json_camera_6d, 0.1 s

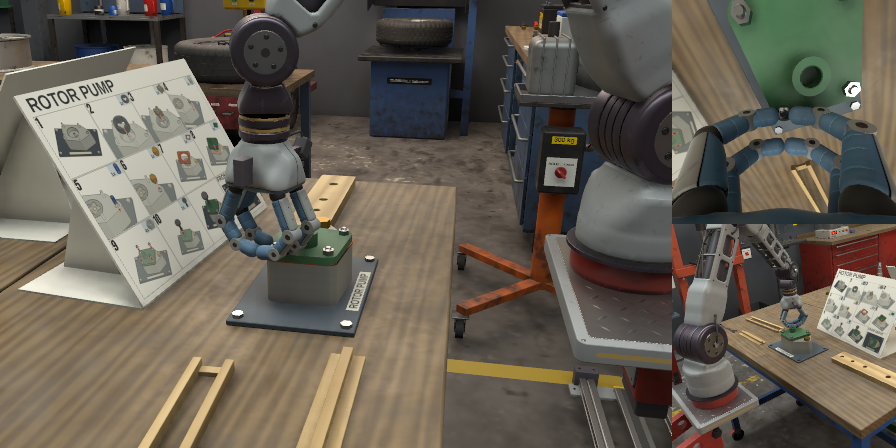R -86 39 850, -2 94 35, 87 19 -46, 9, tips 18 -12 131, 18 13 130, -18 7 128, -18 -7 128. Base. Camera 405, 1 -94 -34
{"arm": {"position": [-0.086, 0.039, 0.850], "rotation": [0.501, -0.291, 0.815, 0.865, 0.188, -0.465], "gripper": 0.009, "thumb": [0.018, -0.012, 0.131], "index": [0.018, 0.013, 0.130], "middle": [-0.018, 0.007, 0.128], "ring": [-0.018, -0.007, 0.128]}, "base": [0.000, 0.000, 0.000]}

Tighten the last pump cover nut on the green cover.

{"arm": {"position": [-0.091, 0.038, 0.856], "rotation": [0.825, -0.180, 0.536, 0.565, 0.292, -0.772], "gripper": 0.000, "thumb": [0.019, -0.008, 0.129], "index": [0.018, 0.006, 0.127], "middle": [-0.018, 0.005, 0.127], "ring": [-0.018, -0.005, 0.127]}, "base": [0.000, 0.000, 0.000]}
